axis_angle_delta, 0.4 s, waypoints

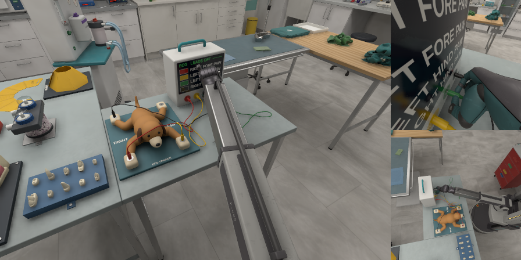R 915 81 881, 34 40 -85, 48 -85 -21, 0, tips 17 37 104, 20 57 104, 7 32 69, -8 28 62, -17 31 55. Base. Camera 38 168 1438, 74 -2 -67, -3 -100 0

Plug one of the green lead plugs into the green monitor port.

position: 0.5 0.3 0.0; rotation: -0.28 0.31 0.91 0.1; thumb: 0.5 2.5 -2.0; index: 0.5 -2.2 -1.9; middle: 0.0 0.1 0.0; ring: 0.0 0.0 -0.1; little: 0.1 0.0 0.2
base: 0.0 0.0 0.0
